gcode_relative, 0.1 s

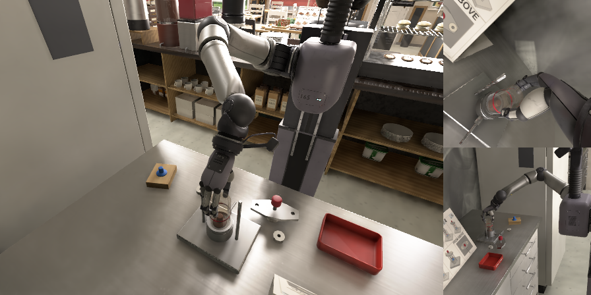R 609 -85 126, 0 0 -100, 100 -1 0, 44, tips 13 11 105, 20 68 106, 5 68 105, -8 34 54. Base. Camera 888 68 510, -71 -38 -59, -48 87 2

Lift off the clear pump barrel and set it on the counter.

G91 G1 X-0.4 Y-0.4 Z3.3 A0.0 B0.0 C0.0 S28.7
M100 (thumb) 0.1 1.4 0.2
M100 (index) -0.3 -2.6 0.1
M100 (middle) -0.2 -2.0 0.0
